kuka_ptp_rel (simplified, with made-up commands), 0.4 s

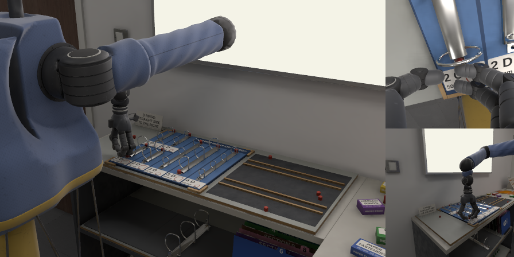R joints 95 9 -111 118 -69 -2 -53, 522 99 818, -6 1 -100, -35 -94 1, 14, tips 0 -20 159, 15 16 156, -15 17 160. Torso joints 685. Base. Camera -735 -1113 1599, 77 52 -36, 56 -83 -1

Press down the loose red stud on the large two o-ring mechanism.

PTP_REL {A1 -0.66, A2 -0.09, A3 -0.44, A4 -0.40, A5 0.24, A6 -0.62, A7 -0.36}
GRIP(15.6)
SET_index({index_x 0.0, index_y 2.0, index_z 3.0})
SET_middle({middle_x 0.0, middle_y 0.8, middle_z 1.0})
